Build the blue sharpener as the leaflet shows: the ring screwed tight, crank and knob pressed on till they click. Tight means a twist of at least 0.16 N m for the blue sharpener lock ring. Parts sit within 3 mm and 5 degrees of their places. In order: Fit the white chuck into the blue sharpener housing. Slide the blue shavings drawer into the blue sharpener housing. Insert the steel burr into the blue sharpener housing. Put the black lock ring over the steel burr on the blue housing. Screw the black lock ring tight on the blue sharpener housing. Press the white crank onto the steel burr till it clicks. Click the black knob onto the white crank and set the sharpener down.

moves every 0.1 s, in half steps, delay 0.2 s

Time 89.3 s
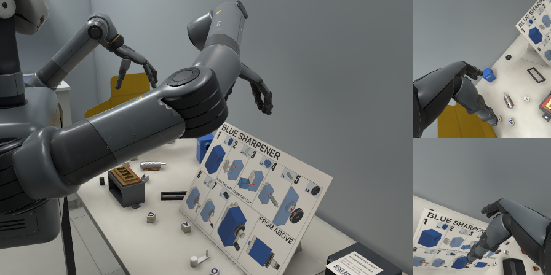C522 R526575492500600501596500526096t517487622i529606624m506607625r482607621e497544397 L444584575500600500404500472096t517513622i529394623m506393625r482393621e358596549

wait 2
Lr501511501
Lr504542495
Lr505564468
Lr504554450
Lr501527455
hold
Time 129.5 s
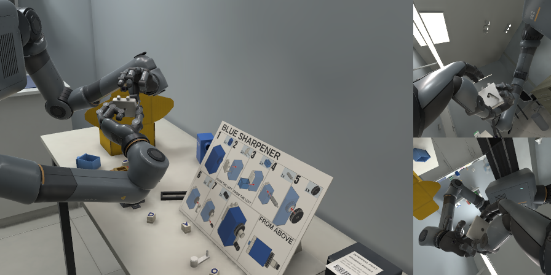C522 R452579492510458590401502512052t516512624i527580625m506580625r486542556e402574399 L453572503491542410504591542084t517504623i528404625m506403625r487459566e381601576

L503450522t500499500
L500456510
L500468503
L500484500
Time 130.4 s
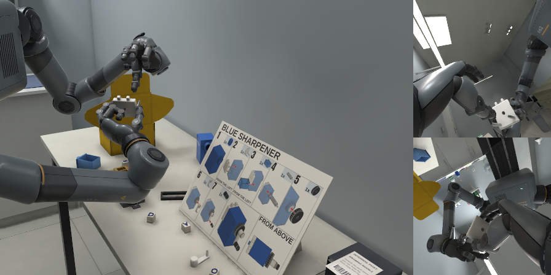C522 R452579492510458590401502512052t517512624i527580625m506580625r486543556e402574399 L454559510491542410504591542083t517503624i528404625m506403625r487460566e384599580

B500500538
R501500506 B500500554
L499498507 B500500560
B500500556
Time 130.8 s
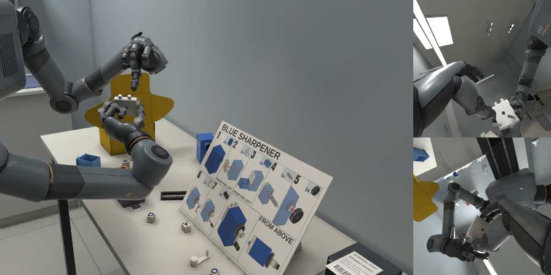C522 R452579499503457590400502504052t517512624i527580625m506580625r486543556e411574405 L452559517498542409501591542083t517503624i528404625m506403625r487460567e376599583

L497500500501500499500 B500500544
L499500496 B500500527
L502498493
R501500494 L502498493
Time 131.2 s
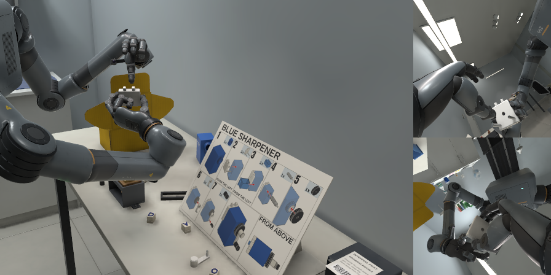C522 R450579518489458590401502489052t517512624i527580625m506580625r486543556e423574416 L447559536512542410495591542083t517503624i528404625m506403625r487460567e364599588

hold
hold
hold
hold
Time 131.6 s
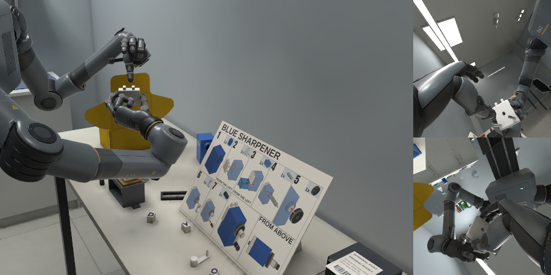C522 R450579517489457590401502488052t517512624i527580625m506580625r486543556e423574415 L448559535513542410494591542083t517503624i528404625m506403625r487460567e364599587

L503506510507496499500t500505500i500496500m500496500
L509514521516488497500t500510499i501490499m500490500
L516524536525478496500
L523534551533470494500
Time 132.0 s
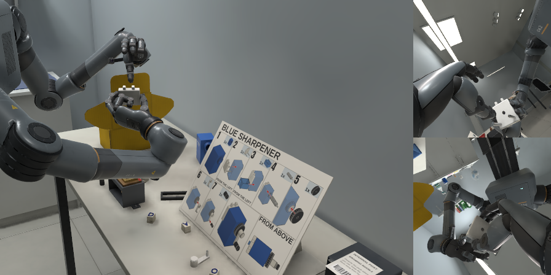C522 R450579517489458590401502488052t517512624i527580625m506580625r486543556e423574415 L448560537515546412494589545088t517506624i528401625m506401625r487460567e363598589

L533540561541462493500
L544544565545454492500
L554542562542446495500
L562538555536442494500
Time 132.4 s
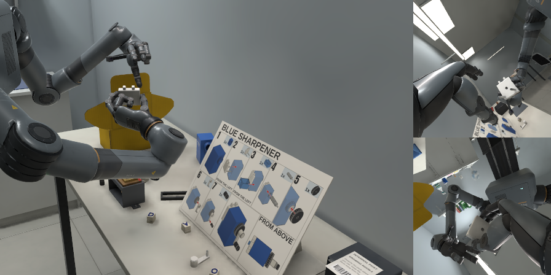C522 R450579518489458590401502488052t517512624i527580625m506580625r486543556e423574415 L455568549537565434484575564096t517512622i529394623m506393625r487460567e357594596

L566534547530442496500
L569532542524442498500e498504494
L570530539516442500500e514520473
L572530535510442503500e531532452
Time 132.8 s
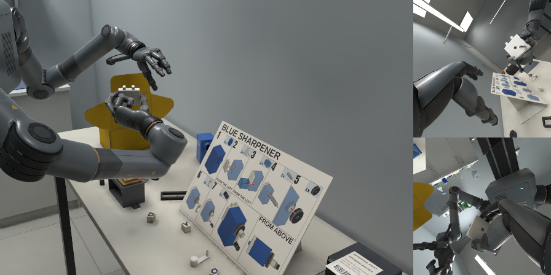C522 R450579518489458590401502488052t517512624i527580625m506580625r486543556e423574415 L470577563558577473456557569096t517512622i529394623m506393625r487460567e354593599

L573536531502442506500e546538433
L573546534496442514500e558538418
L571558538491440520500
L569570542486442524500
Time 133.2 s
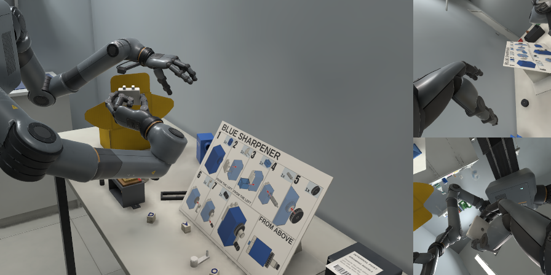C522 R450579518489458590401502488052t517512624i527580625m506580625r486543556e423574415 L485585572560580503428552547096t517512622i529394623m506393625r487460567e363600586

L561582544483446529500
L553590547479450535500
L543596550479458537500
L534600552479466537500
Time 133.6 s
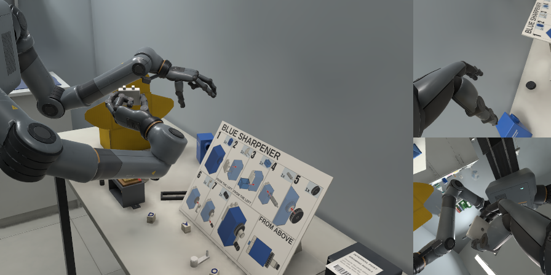C522 R450579517489458590401502488052t517512624i527580625m506580625r486543556e423574415 L498601583538592514407537507096t517512622i529394623m506393625r487460567e379601572

L523594548481474533500
L515582542483480529500
L508560529488486523500
L504536517491492515500
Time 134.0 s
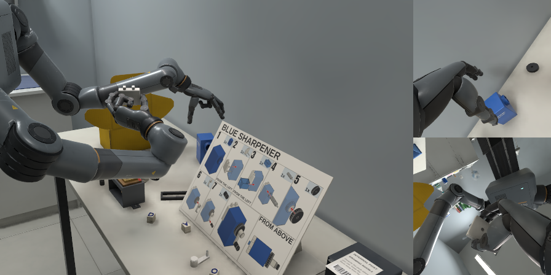C522 R450579518489458590401502488052t517512624i527580625m506580625r486543556e423574415 L504622594509599505402510481096t517512622i529394623m506393625r487460567e391594572

L503516507
hold
hold
hold
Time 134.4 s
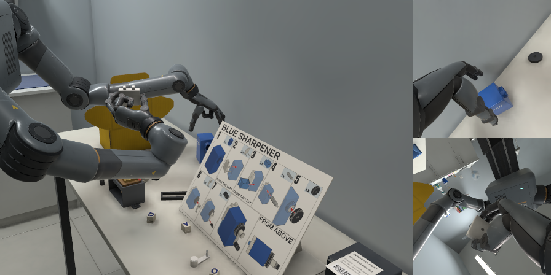C522 R450579517489458590401502488052t517512624i527580625m506580625r486543556e423574415 L505629597500600500403500475096t517512622i529394623m506393625r487460567e395592573

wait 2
Lr500501510
Lr500492535
Lr498467552
Lr496440544
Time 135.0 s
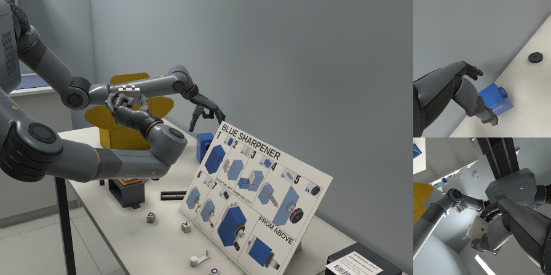C522 R450579517489458590401502488052t517512624i527580625m506580625r486543556e423574415 L505629597500600500403500475096t517512622i529394623m506393625r487462578e395592573

Lr495444522
Lr497467505
Lr498484498
Lr499491498
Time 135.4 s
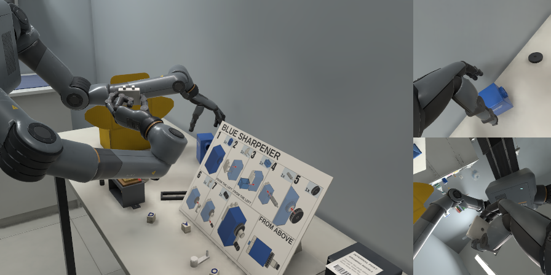C522 R450579517489458590401502488052t517512624i527580625m506580625r486543556e423574415 L505629597500600500403500475096t517512622i529394623m506393625r483402623e395592573

hold
hold
hold
hold
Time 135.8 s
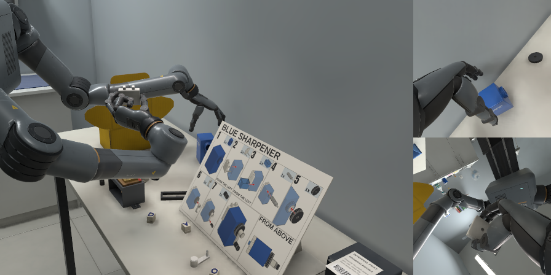C522 R450579517489458590401502488052t517512624i527580625m506580625r486543556e423574415 L505629597500600500403500475096t517513622i529394623m506393625r482393621e395592573

L499508498
L499520498
L498534497
L498546497t500490502i499507502m500502500r500504500
L498554497500502500500t500488502i499509502m500508500r501509500
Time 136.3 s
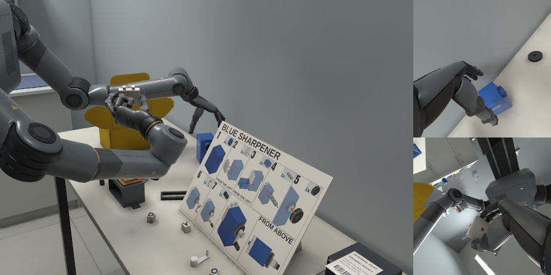C522 R450579517489458590401502488052t517512624i527580625m506580625r486543556e423574415 L504633596500600500403500475096t517513622i529394623m506393625r482393621e394593572

L498554497i499508501m500511500r501513500
L499548498t500493501i500504500m500511500r501506500
L499540498t500497500i500503500m500504500r501506500
L499526498500500500500i500504500m500504500
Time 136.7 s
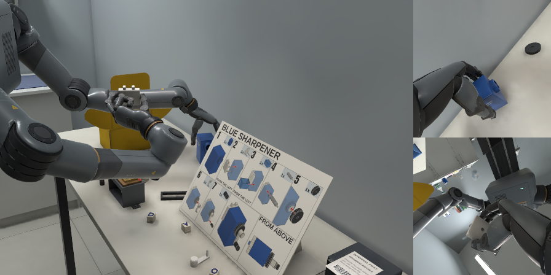C522 R450579518489458590401502488052t517512624i527580625m506580625r486543556e423574415 L504645596500600500403500476081t517501624i528403625m506403625r483404621e394593571

L500516500
Lt500490501i500504501m500504500
L500502500t499500500i500500499m500501500
Li500500499
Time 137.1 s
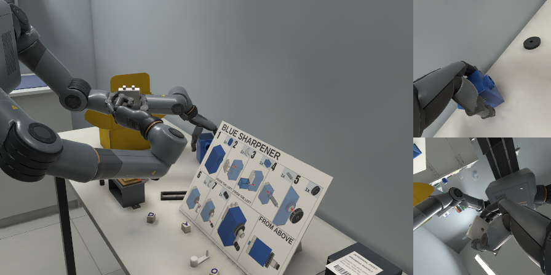C522 R450579517489458590401502488052t517512624i527580625m506580625r486543556e423574415 L504649596500600500403500476074t517498624i528407625m506407625r483407621e394593571

Lt500499499i500501499m500505499r501506500
Lt500497500i500505500m500505500
Lt500496500i499506500m500505500
Lt500496500i499506500m500505500r500505500
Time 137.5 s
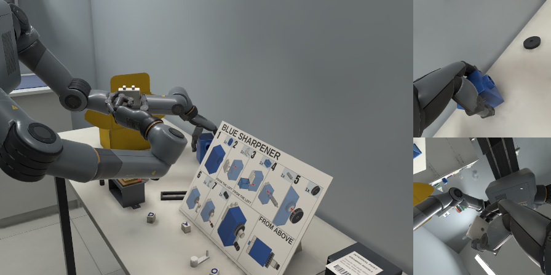C522 R450579517489458590401502488052t517512624i527580625m506580625r486543556e423574415 L504649596500600500403500476068t517495624i528409624m506411624r484411621e394593571

Li499506500m500505500r500505500
Lt500496500i499506500m500505500r500505500
Lt500496500i499505500m500499500r500501500
Lt500496500i500499500m500499500r500499500
